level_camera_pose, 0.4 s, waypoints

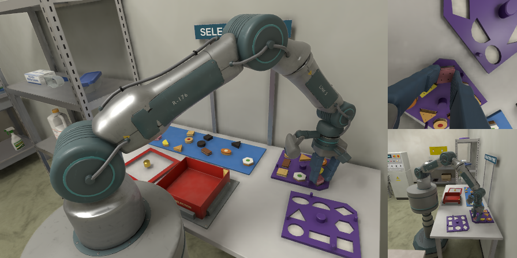R 352 580 633, -11 99 0, -99 -11 -7, 28. Base. Camera 611, -5 48 88, 99 11 0
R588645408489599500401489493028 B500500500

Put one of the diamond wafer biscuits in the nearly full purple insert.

R588647408489599500401489493025
